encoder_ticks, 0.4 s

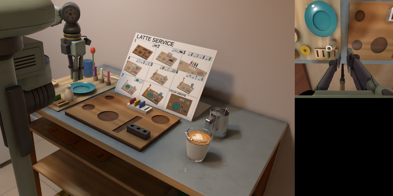R joints -95 105 62 131 60 100 -42, 508 132 140, 1 -1 -100, 1 -100 1, 16. Torso joints 577. Base. Camera -167 -689 546, 74 51 -43, 59 -81 6
962,3243,2750,3536,2730,3182,1568,16,577,0,0,2048

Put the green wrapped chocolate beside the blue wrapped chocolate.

804,3209,2827,3570,2803,3148,1725,16,577,0,0,2048
